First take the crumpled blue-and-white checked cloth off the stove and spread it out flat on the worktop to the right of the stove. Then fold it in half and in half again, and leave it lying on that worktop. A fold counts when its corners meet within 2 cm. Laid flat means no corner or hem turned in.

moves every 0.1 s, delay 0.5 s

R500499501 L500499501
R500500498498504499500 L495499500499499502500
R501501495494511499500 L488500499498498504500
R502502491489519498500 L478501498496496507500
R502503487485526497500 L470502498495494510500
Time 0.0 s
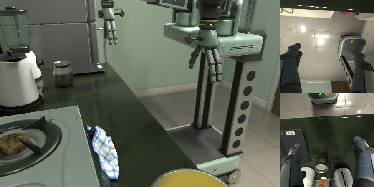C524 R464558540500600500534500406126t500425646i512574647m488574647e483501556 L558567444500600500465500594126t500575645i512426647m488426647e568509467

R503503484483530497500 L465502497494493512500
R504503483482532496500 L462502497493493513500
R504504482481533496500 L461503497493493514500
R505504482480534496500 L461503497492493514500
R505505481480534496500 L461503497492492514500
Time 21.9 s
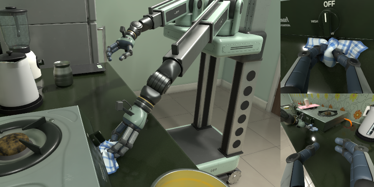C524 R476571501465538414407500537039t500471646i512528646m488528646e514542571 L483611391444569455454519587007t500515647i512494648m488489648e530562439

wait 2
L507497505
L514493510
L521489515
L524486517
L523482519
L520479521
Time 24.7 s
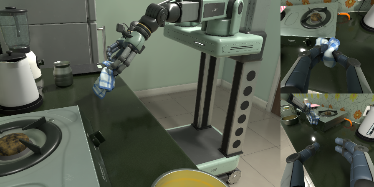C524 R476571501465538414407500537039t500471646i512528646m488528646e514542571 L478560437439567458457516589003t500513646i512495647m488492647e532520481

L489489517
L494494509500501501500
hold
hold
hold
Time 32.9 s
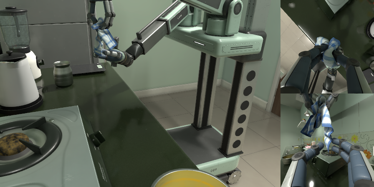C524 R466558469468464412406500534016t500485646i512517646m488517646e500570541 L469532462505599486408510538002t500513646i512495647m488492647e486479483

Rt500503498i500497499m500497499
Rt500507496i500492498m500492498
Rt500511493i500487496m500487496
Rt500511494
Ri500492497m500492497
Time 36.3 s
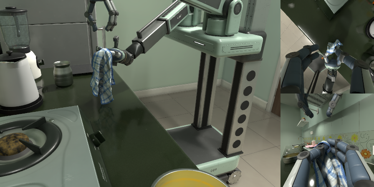C524 R467557470468469410406500534000t500498642i512508645m488508645e501566543 L469532461503599486409508540041t500530645i512472646m488472646e487479483

R499484516523502492500 L500499495500505504500
R499485514522501493500m500492497 L500500495500505504500
R499486514522501493500 L501500495500505504500
R497488515522500494500 L502501495499507504500
R495489515523498496500 L504501494497511507500
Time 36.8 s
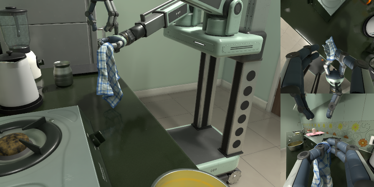C524 R468552476468503405405501532000t500498642i512508645m488508645e504544552 L468532460497599485411504546041t500530645i512472646m488472646e490479482

R494489516523496499500i500493497 L507503491494516509500
R493489516522494502500 L510505488492520511500
R493489516522492504500 L512507486491523512500
R492490515521491505500 L513507484490524513500
R491490514521491505500 L514508483490524514500
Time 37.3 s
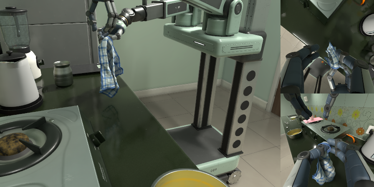C524 R468547481470533411405499532000t500498642i512508645m488508645e503526554 L469533457490598485416500554041t500530645i512472646m488472646e495480480

R491490513520491505500 L515509483489524514500
R491490513520490505500 L515512483490524514500
R492491512520490505500 L515514485489524513500
R492492511520490505500 L514515487490524514500
R492493509520491505500 L513517491491524514500
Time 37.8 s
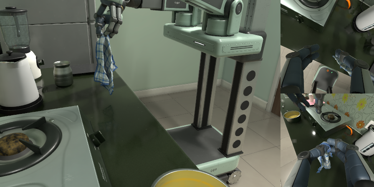C524 R465544487476557421403487520000t500498642i512508645m488508645e497511553 L472535452469593480436495577041t500530645i512472646m488472646e510485479

R493494508519491505500 L512519494493524515500
R493494507517492505500 L511521498496523517500
R493495507515493504500 L510523501498522519500
R492495507514494504500 L509526505500522520500
R492495507513494503500 L508528507501521520500
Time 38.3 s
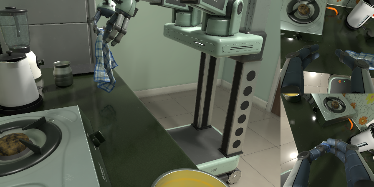C524 R462541492481575436403477502000t500498642i512507645m488508645e491500549 L477541446446582483465497594041t500530645i512472646m488472646e527496474

R492496507513494503500 L508531509501522520500
R492496506513494503500t500508496 L508533511501521521500
R493497505513494504500 L508535511501522521500
R493497505513493504500 L508535512501521521500
R494497504513494503500 L507534511501521520500
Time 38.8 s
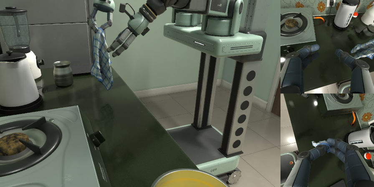C524 R459540495482586451405473488000t500498642i512507645m488508645e487493542 L481550446425566500496495600041t500530645i512472646m488472646e541512467

R494497504512494503500 L507531510501520518500
R495497504510495502500 L506526509501517515500
R496498503508496502500 L504520507501513512500
hold
hold
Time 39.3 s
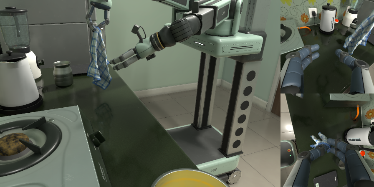C524 R456539497482592466407472474000t500498642i512507645m488508645e484489536 L483563451413543525526496596040t500530645i512472646m488472646e549534457

hold
hold
hold
hold
L500499501
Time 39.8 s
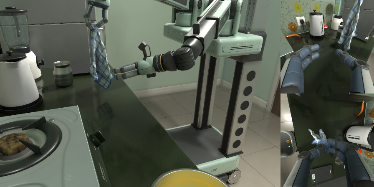C524 R455539498481595474410473467000t500498642i512507645m488508645e483487532 L485571454413529540542500591040t500530645i512472646m488472646e549547451

R500499502
hold
hold
hold
hold
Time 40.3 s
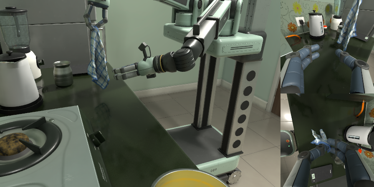C524 R455539498481595474410473467000t500498642i512507645m488508645e483487532 L485571454413529540542500591040t500530645i512472646m488472646e549548451

hold
hold
hold
hold
hold
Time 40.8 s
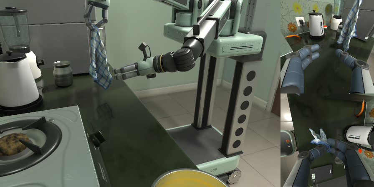C524 R455539498481595474410473467000t500498642i512507645m488508645e483487532 L485571454413529540542500591040t500530645i512472646m488472646e549548451

hold
hold
hold
hold
hold
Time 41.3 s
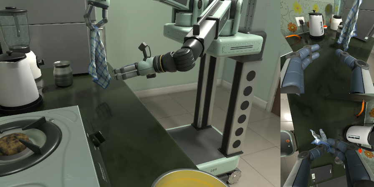C524 R455539498481595474410473467000t500498642i512507645m488508645e483487532 L485571454413529540542500591040t500530645i512472646m488472646e549548451

hold
hold
R497500500499500501500 L498499510500496498500m500499500
R494500498498500502500 L495499520500491497500t500495499i500504499m500503499
R489500497498500503500 L490499535499485495500t500500501i500500501m500500501
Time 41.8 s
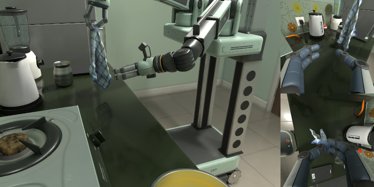C524 R455539498481595474410473467000t500498642i512507645m488508645e483487532 L485571454413529540542500591040t500530645i512472646m488472646e549548451

R486499495497500504500 L487499545499481493500t500493498i500506499m500506499
R484499494496500505500 L485499553498477492500t500501501i500499501m500500501
R484499494496500505500 L485498555499476491500
R484499494496500506500 L485498555500477490500t500503501
R484499494496500506500 L485498553502480489500
R485499494496500505500 L483498550505485485500
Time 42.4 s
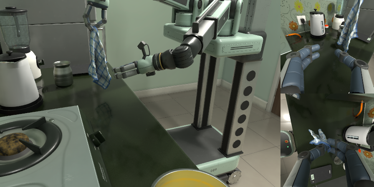C524 R453539497479594473410471468000t500498642i512507645m488508645e482487532 L483571460411532532533499594037t500528645i512473646m488473646e550545465

R486500494496500505500 L480498548507489481500
R487500495496500504500 L476499547506485477500
R488500495497500503500 L474501546504479476500
R490499496498500503500 L474501541498472481500
R491499497498500502500 L476501534492468490500
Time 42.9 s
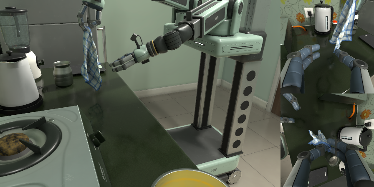C524 R447539494472591468413463469000t500498642i512507645m488508645e480489532 L477571480411545505504496600038t500528646i512473647m488473647e548538497

R493499497498500502500 L479501530487467497500
R494499498498500502500 L481500528486470504500
R494499498 L482499526488477510500
R495499498499500502500 L484499522491485513500
hold
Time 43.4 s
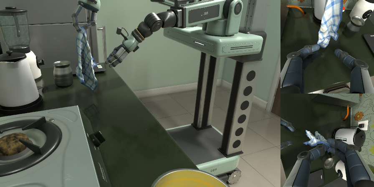C524 R442539492468588465414457471000t500498642i512507645m488508645e478490532 L468573498428568487477494597038t500528646i512473647m488473647e533529520

hold
L499499502
hold
hold
hold
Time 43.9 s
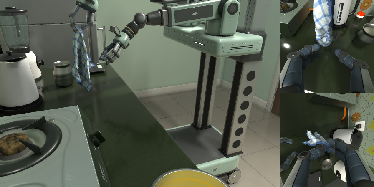C524 R439539491466586463416455472000t500498642i512507645m488508645e477491532 L461574507434559454446505584038t500528646i512473647m488473647e526534541

R500499501
hold
hold
hold
hold
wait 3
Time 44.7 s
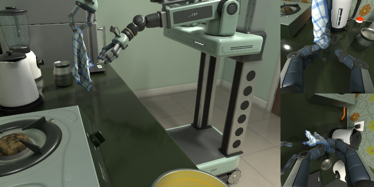C524 R439539491466586463416454472000t500498642i512507645m488508645e477491532 L461573508433557453445504583038t500528646i512473647m488473647e526535542

hold
L498500497500504501500t500497499i500503499m500502499
L495501492499508502500t500490497i500508498m500508498
L493502488500513503500t500496499i500504499m500503499
L493502486500516505500t500490497i500508498m500509498
L494501487499516507500t500499500i500502500m500501500
L495500489498515509500t500503502i500498501m500498501
L496500491498513510500
L495501492498512510500
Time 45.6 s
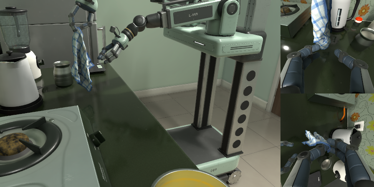C524 R439539491466586463416454472000t500498642i512507645m488508645e477491532 L460574507430556456449504586029t500523644i512477646m488477646e527536538

L494502491498511509500
L490502489498510507500
L487503490498507505500
L483504492
L483506494
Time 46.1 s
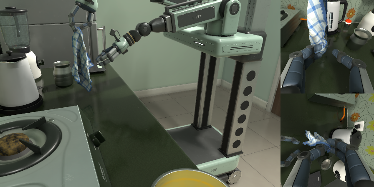C524 R439539491466586463416454472000t500498642i512507645m488508645e477491532 L457575503417548471467500594029t500523645i512478646m488477646e531540528

L484506496
hold
hold
hold
hold
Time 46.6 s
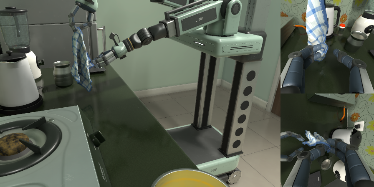C524 R439539491466586463416454472000t500498642i512507645m488508645e477491532 L452576499411541479477500597030t500524646i512477646m488477646e528545522

Lt500497500i500502500m500502500
Lt500495500i500505500m500504500
Lt500495500
Lt500495500i500505500m500504500
Lt500495500i500505500m500504500
Lt500495500i500505500m500504500
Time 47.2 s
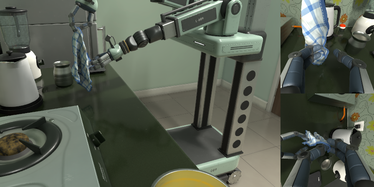C524 R439539491466586463416454472000t500498642i512507645m488508645e477491532 L449578499411541479477500597030t500524646i512477646m488477646e525546521

Lt500495500i500505500m500504500
Lt500495500i500505500m500504500
Lt500495500i500505500m500504500
Lt500495500i500505500m500504500
Lt500495500i500505500m500504500
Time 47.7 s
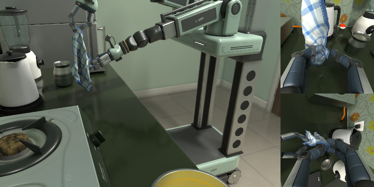C524 R439539491466586463416454472000t500498642i512507645m488508645e477491532 L449578499411541479477500597016t500516646i512484646m488482646e525546521

Lt500495500i500505500m500504500
Lt500495500i500505500m500504500
Lt500495500i500505500m500499500
Lt500495500i500506500
Lt500497499i500504499m500501500
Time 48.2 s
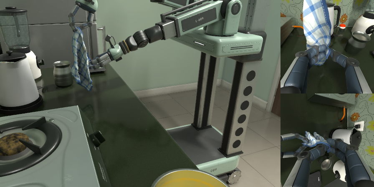C524 R439539491466586463416454472000t500498642i512507645m488508645e477491532 L449578499411541479477500597002t500509646i512491647m488488646e525546521

Lt500492496i500507496m500506498
Lt500486492i500512494m500512496
Lt500483491i500514493m500513495
hold
Lt500485492
hold
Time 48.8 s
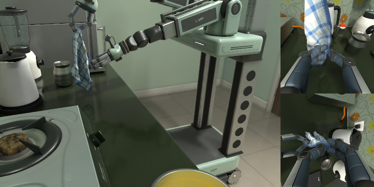C524 R439539491466586463416454472000t500498642i512507645m488508645e477491532 L449578499411541479477500597000t500505647i512494648m488489646e525546521

hold
hold
hold
hold
hold
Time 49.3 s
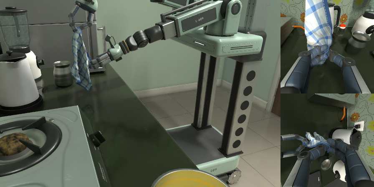C524 R439539491466586463416454472000t500498642i512507645m488508645e477491532 L449578499411541479477500597000t500503645i512495647m488494645e525546521

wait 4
R502499502 L502498500
R510500508500500499500 L512496496497506497500
R520500515501500497500 L525492492494512494500
R530500522501500496500 L538489489491518490500
R535499526501499495500 L546486487490522489500
R538500528501499495500 L549486486489523487500
R539500529501499495500 L550486485489524487500
R541501529501499495500 L550486486488525486500
R543503529502499494500 L550485486488525486500
R544505529502499494500 L550484487488526486500
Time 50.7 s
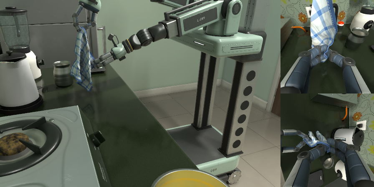C524 R445539495468587463415457472000t500498642i512507645m488508645e483491537 L457576496412545487490507599000t500502645i512495647m488494645e533541514

R545507528502499494500 L549484488488526486500
R545510526501499494500 L549483490488526486500
R546512524501499494500 L548482491488526486500
R546514523502500494500 L548481492488526486500
R546516522502500495500 L547481493488526485500
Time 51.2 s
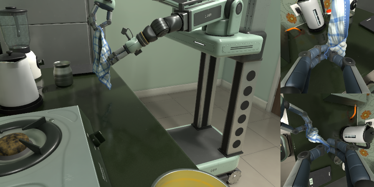C524 R461540507474590464412463470000t500498642i512507645m488508645e495491547 L476571491420560507525522594000t500502645i512495647m488494645e545530502

R546517520502499495500 L545481495489525486500
R546519519501499495500 L543481496489525486500
R545519519501499494500 L541481497489524486500
R544519518501499495500 L539482497489523487500
R540516516501499495500 L534484497490521488500
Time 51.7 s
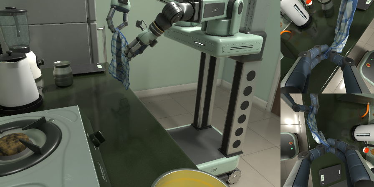C524 R479545516482592465410470469000t500498642i512507645m488508645e508495556 L496565487438575521560529575000t500502645i512495647m488494645e551518493

R533513513 L528486498492517490500
R522509509501500497500 L518490499495512493500
hold
hold
hold
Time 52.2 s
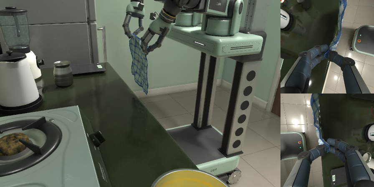C524 R497552523488594467409477467000t500498642i512507645m488508645e521501564 L513558485460588525585525547000t500502645i512495647m488494645e553507490

hold
hold
hold
hold
hold
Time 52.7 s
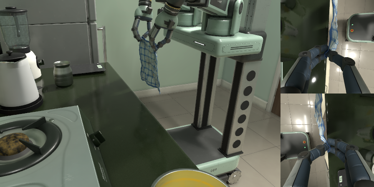C524 R505555526491594468408480467000t500498642i512507645m488508645e525503566 L520555485470592524592521534000t500502645i512495647m488494645e553504489

hold
hold
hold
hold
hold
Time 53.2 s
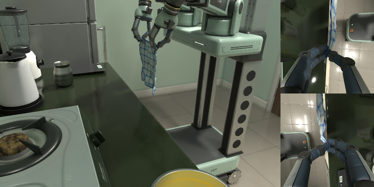C524 R505555526491594468408480467000t500498642i512507645m488508645e525503566 L520555485470592524592521534000t500502645i512495647m488494645e553504489

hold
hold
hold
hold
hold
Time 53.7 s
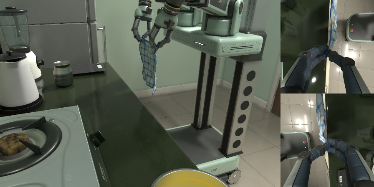C524 R505555526491594468408480467000t500498642i512507645m488508645e525503566 L520555485470592524592521534000t500502645i512495647m488494645e553504489

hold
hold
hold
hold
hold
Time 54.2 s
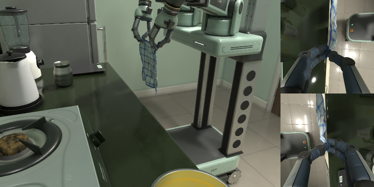C524 R505555526491594468408480467000t500498642i512507645m488508645e525503566 L520555485470592524592521534000t500502645i512495647m488494645e553504489

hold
R498511500501500499500 L499512500499500499500
R497524499502500498500 L498525500499500497500
R495537499503500497500 L496538499499500496500
R493543498503500497500 L493544498499500495500
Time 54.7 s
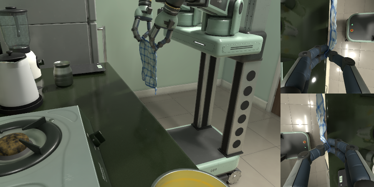C524 R505555526491594468408480467000t500498642i512507645m488508645e525503566 L520555485470592524592521534000t500502645i512495647m488494645e553504489

R488545496503500497500 L488545496499500495500
R482543494503500497500 L482543494499500495500
R474539491503500497500 L474538492499500495500
R468534488504500498500 L468534489498500496500
R463529487504500498500t500508496 L463529487498499496500
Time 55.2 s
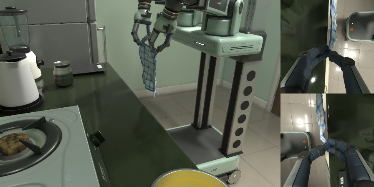C524 R504563526493595470408482466000t500498642i512507645m488508645e522510564 L519563485473593523592518534000t500502645i512495647m488494645e551511489

R460526486i500493497 L460526486498499497500
R459524485503500499500 L459524486498499497500
R459523485503500499500 L458523485498500497500
R459523485503500499500 L459523485
R459523485503500499500 L458523485499500497500
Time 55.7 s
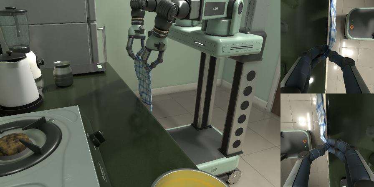C524 R495579523497597474407488466000t500498642i512507645m488508645e512521557 L511579482479595522593513534000t500502645i512495647m488494645e539522486

R458523485503501499500 L459523485498500497500
R458522484 L458523486498500497500
R458522484500501502500 L458522486496499499500
R459522485498500505500 L458522485495499501500
R459521486496500508500 L459521486494499502500
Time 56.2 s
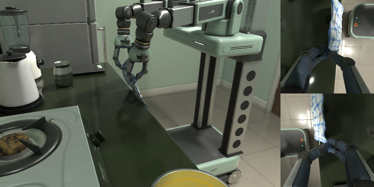C524 R480589517499598478407491465000t500498642i512507645m488508645e496528548 L494589476483596520594509534000t500502645i512495647m488494645e522529480

R459521486495500509500 L459520485493500503500
R459521485494501510500 L458520486492500503500
R459521485494501510500 L458520486492499503500
R460520486494501510500 L459520486492499503500
R462519487495501509500 L461518487493499503500
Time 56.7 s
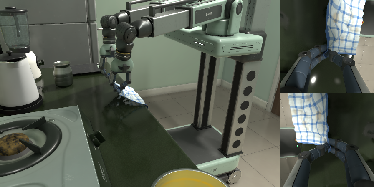C524 R463598511497598480407490466000t500498642i512507645m488508645e482536541 L478598470485598516594508534000t500502645i512495647m488494645e505536475

R468516489496501508500 L467516488494500502500
R475513491496500506500 L474512491495500502500
R484507494497500504500 L484507495
L492503498
hold
